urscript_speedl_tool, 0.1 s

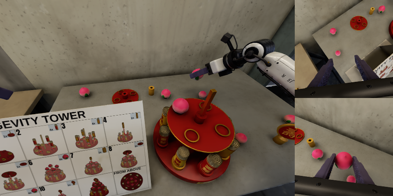R 254 337 527, -33 72 61, 88 0 48, 54. L -397 201 238, 15 89 43, 94 0 -34, 71. Base. Head 0 44. Camera 491, 0 69 72, 100 0 0

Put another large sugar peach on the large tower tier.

speedl(in_tool([-0.066, -0.143, -0.159, 0.32, 0.01, -0.30]), a=5) # right
rq_move(167) # right
speedl(in_tool([0.000, 0.000, 0.000, 0.00, 0.00, 0.00]), a=5) # left
rq_move(113) # left
set_base([0.000, 0.000, 0.00])
set_head([0.00, 0.00])
